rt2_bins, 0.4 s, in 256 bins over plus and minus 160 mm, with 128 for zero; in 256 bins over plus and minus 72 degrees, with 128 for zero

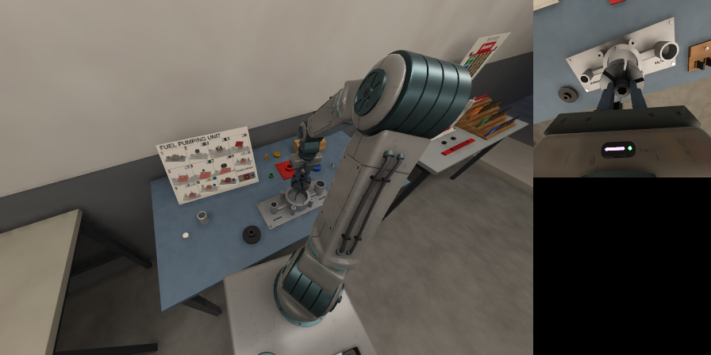R 431 -160 200, 0 0 -100, -7 -100 0, 27. Base. Camera -1 127 759, 63 -19 -75, -29 -96 0

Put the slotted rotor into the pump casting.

0 129 129 114 128 128 126 216 128 128 128
